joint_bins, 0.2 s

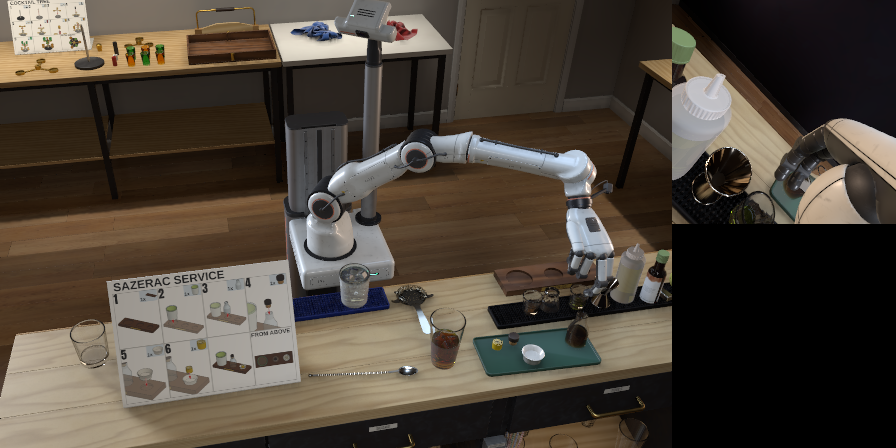R joints -57 44 48 -58 84 31, 569 582 112, 2 -12 -99, 99 11 0, 67, tips 22 23 176, 34 111 178, 9 112 178, -14 57 93, -30 56 84. Torso joints 578. Base. Camera 1838 -347 1305, -80 17 -58, 20 98 0

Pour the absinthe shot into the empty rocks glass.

126 132 136 128 117 132 127 128 128 128 128 128 128 128 128 128 128 128 129 128 128 128 128 128 128 128
